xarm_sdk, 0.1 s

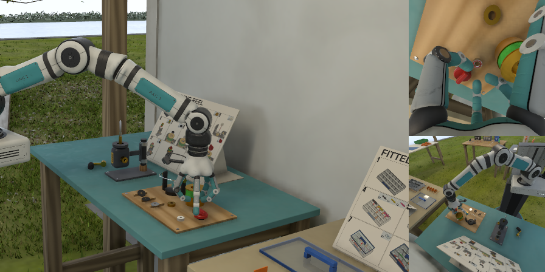R 445 -568 39, 0 0 -100, 88 -48 0, 30, tips 0 -23 133, 111 -36 131, 13 19 133, -13 19 133, -111 -36 131. Camera -685 -1595 655, 72 64 -26, 67 -74 4
arm.set_servo_cartesian([445.2, -568.4, 39.0, -180.0, 0.0, 61.5])
arm.set_gripper_position(161)
arm.move_thumb(0.0, -23.2, 132.8)
arm.move_index(111.3, -36.0, 130.7)
arm.move_middle(13.5, 18.5, 132.7)
arm.move_ring(-13.4, 18.6, 132.7)
arm.move_little(-111.3, -36.0, 130.7)

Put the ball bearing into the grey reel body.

arm.set_servo_cartesian([446.7, -570.0, 24.7, -180.0, 0.0, 61.6])
arm.set_gripper_position(159)
arm.move_thumb(0.0, -22.6, 132.7)
arm.move_index(113.2, -36.5, 128.8)
arm.move_middle(13.5, 18.7, 132.6)
arm.move_ring(-13.0, 18.2, 132.6)
arm.move_little(-113.2, -36.6, 128.7)
